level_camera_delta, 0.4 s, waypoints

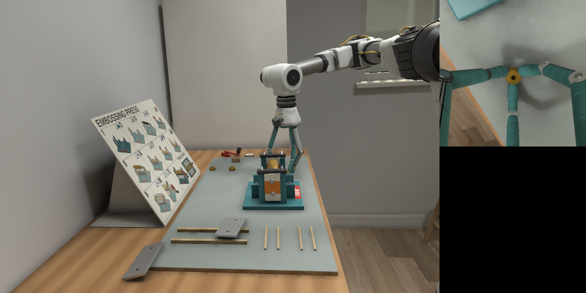R 192 355 1129, 0 100 0, -48 0 88, 16, tips 0 -13 198, 13 7 198, -13 8 199. Base. Camera 379, -1 23 97, 100 6 0

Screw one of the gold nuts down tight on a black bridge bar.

R476438473500451500485t500510496i487492495m514491494 B500500500
